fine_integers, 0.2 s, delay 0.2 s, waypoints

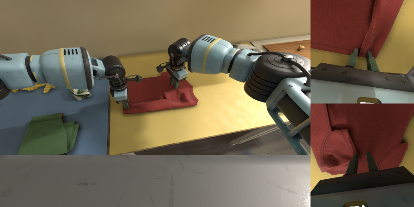R 622 -104 24, -1 -3 -100, 87 49 -2, 26. L 499 144 23, -7 -2 -100, -99 -14 8, 26. Base. Head 0 58. Camera 190 0 517, 53 0 -85, 0 -100 0
62247,-10422,2364,15884,27042,-500,2628,49898,14372,2251,23271,-20119,-658,2631,0,0,0,-3,10119

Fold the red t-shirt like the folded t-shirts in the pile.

63932,-9317,3861,15856,26973,-303,2628,51888,14628,3804,23668,-20470,69,2630,-14,4,-1,-21,10043
